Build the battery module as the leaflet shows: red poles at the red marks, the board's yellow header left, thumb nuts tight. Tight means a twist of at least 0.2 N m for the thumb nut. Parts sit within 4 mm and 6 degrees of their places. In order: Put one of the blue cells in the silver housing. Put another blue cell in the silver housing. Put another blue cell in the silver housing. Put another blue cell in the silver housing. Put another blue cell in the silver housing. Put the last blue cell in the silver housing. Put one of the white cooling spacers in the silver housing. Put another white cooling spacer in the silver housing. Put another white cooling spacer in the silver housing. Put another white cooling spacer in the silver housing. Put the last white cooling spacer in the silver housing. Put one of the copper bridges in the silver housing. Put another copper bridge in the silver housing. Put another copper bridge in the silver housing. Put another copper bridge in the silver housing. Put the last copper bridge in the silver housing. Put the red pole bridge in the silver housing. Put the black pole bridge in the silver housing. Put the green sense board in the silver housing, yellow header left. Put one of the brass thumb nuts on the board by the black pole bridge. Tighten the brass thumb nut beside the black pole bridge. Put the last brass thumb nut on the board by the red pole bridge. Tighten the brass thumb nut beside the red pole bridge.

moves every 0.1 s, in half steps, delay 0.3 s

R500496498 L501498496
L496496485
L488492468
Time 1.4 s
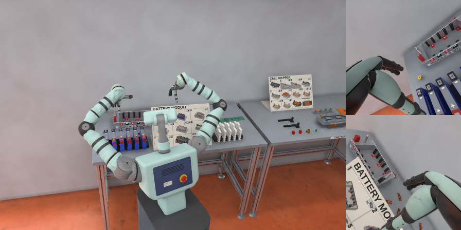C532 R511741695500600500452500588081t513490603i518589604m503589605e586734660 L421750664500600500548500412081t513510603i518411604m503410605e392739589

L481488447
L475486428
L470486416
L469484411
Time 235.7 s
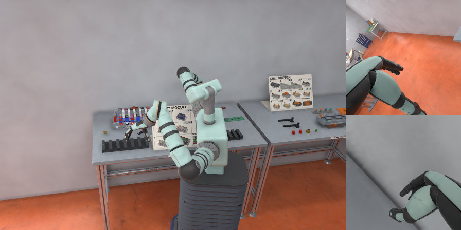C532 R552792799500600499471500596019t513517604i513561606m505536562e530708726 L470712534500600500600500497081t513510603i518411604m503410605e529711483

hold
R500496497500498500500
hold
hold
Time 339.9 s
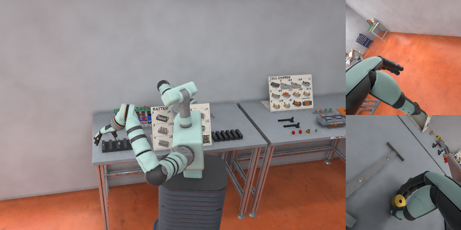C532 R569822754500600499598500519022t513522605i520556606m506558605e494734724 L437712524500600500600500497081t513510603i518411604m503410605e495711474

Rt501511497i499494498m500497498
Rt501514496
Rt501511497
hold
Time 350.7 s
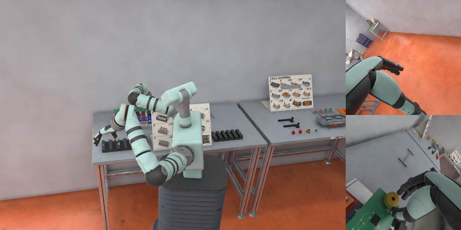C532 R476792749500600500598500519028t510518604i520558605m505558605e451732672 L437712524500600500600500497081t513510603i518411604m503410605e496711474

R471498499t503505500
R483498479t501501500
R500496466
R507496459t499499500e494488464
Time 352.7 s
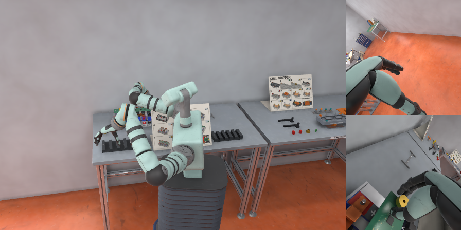C532 R472792750500600500598500519029t513520604i520561606m506563606e451732671 L437712525500600499600500497081t513510603i518411604m503410605e495711474

R522498518i500497499m500501500e503502520
R506500533i500499500m500502501e505506531
R497498539i500501500e507506535
R492498539t505504500e507508535
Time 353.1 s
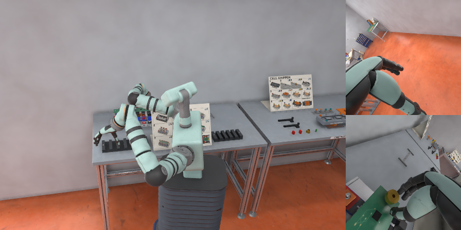C532 R476792747500600500598500519025t513520604i520558605m505557604e450731670 L437712524500600500600500497081t513510603i518411604m503410605e496711474

R482500522t506506500e505504518
R473500500
R483496479t501501500
R501496464t499500500
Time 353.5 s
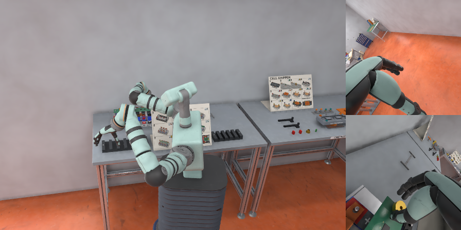C532 R474792754500600499598500519028t512518605i520559605m505559605e452732677 L437712524500600500600500497081t513510603i518411604m503410605e496711474

R507496459
R509496462m499494498
R520498478i499496500
R531498497i499494500m500499500
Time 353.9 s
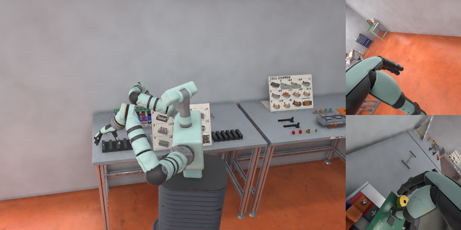C532 R472792750500600500598500519029t513521605i520561605m506563606e451732671 L437712525500600499600500497081t513510603i518411604m503410605e496711474

R523498519i500497500
R506498533i500499500e507498532
R497498539i500501500
R492498539t505503500
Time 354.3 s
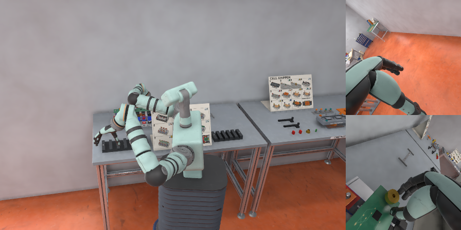C532 R476792747500600500598500519025t513520605i520558606m505558605e450732670 L437712524500600500600500497081t513510603i518411604m503410605e496711474

R482500522t506506499
R473500500
R483496479t501501500
R500496466t499500500
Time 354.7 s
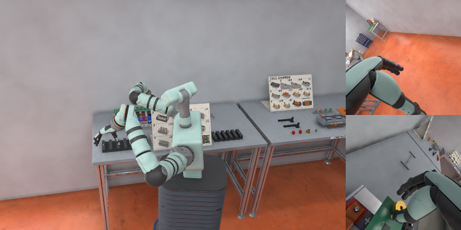C532 R474792754500600500598500519028t512518605i520559606m505558605e452733677 L437712524500600500600500497081t513510603i518411604m503410605e496711474

R507496459
R510496461m499494498
R520496478i499496499e498492482
R531498497i499494499m500499500e502492504
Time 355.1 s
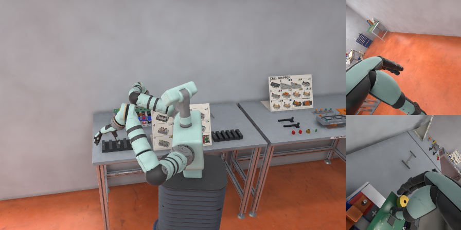C532 R472792750500600500598500519029t513520604i520560606m506563606e451732671 L437712525500600499600500497081t513510603i518411604m503410605e496711474

R523498519i500498499
R506498533
R497498539i500501500m500501500
R492498539t505503500
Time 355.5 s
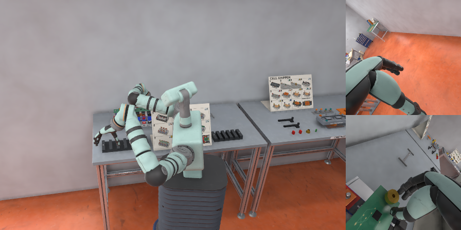C532 R476792747500600500598500519025t513521604i520558605m505558605e451731671 L437712524500600500600500497081t513510603i518411604m503410605e496711474

R482500522t506506500
R473500500
R482496480t501501500
R500496466t499500500
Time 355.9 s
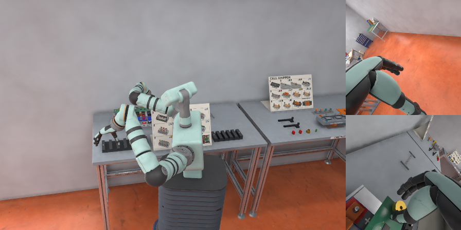C532 R474792754500600499598500519028t512518605i520559605m505559605e452733677 L437712524500600500600500497081t513510603i518411604m503410605e496711474

R507496459m500496499e492492465
R510496461e494490467
R523496477i499496500m500495499e497496483
R531496497i499494500m500499500e502494501
